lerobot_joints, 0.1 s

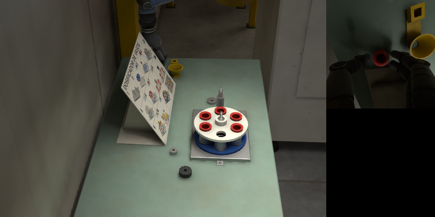R joints 89 33 -124 45 -63 23 -65, 970 -539 875, -1 0 -100, -99 12 1, 52, tips 0 -38 176, 15 37 178, -15 37 178. Torso joints 817. Base. Camera 567 1258 2009, 15 -79 -60, -99 -17 -3
{"j1.pos": 89.2, "j2.pos": 32.7, "j3.pos": -124.5, "j4.pos": 45.0, "j5.pos": -63.4, "j6.pos": 22.8, "j7.pos": -65.1, "grip.pos": 34, "thumb_x.pos": 0.0, "thumb_y.pos": -38.1, "thumb_z.pos": 176.3, "index_x.pos": 15.2, "index_y.pos": 36.7, "index_z.pos": 178.0, "middle_x.pos": -15.2, "middle_y.pos": 36.8, "middle_z.pos": 177.8, "t1.pos": 817.0, "forward.pos": 0.0, "left.pos": 0.0, "turn_left.pos": 0.0}

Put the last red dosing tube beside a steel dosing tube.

{"j1.pos": 89.2, "j2.pos": 32.7, "j3.pos": -124.5, "j4.pos": 45.0, "j5.pos": -63.4, "j6.pos": 22.8, "j7.pos": -65.0, "grip.pos": 28, "thumb_x.pos": 0.0, "thumb_y.pos": -30.1, "thumb_z.pos": 176.3, "index_x.pos": 15.2, "index_y.pos": 28.7, "index_z.pos": 178.0, "middle_x.pos": -15.2, "middle_y.pos": 28.8, "middle_z.pos": 177.8, "t1.pos": 817.0, "forward.pos": -0.1, "left.pos": 0.0, "turn_left.pos": 0.0}
